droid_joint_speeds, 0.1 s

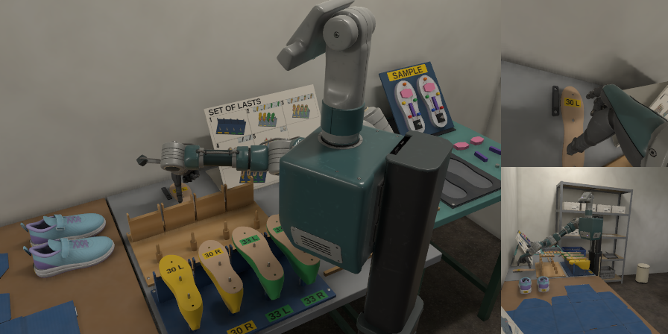R joints 52 19 -54 68 9 -96 91, 665 -175 27, 2 -5 -100, 52 -85 5, 71, tips 15 -12 123, 15 105 123, 6 44 74, -10 40 66, -21 39 59. Torso joints 714. Base. Camera -247 684 880, 50 -68 -53, -81 -58 -3

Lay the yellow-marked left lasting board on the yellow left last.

[-0.05, 0.12, -0.03, 0.19, 0.05, 0.14, -0.19, 0.28, 0.003, 0.024, 0.002, 0.000, -0.025, 0.005, 0.000, 0.000, 0.000, 0.000, 0.000, 0.000, 0.000, 0.000, 0.000, 0.001, 0.000, 0.000, 0.00]
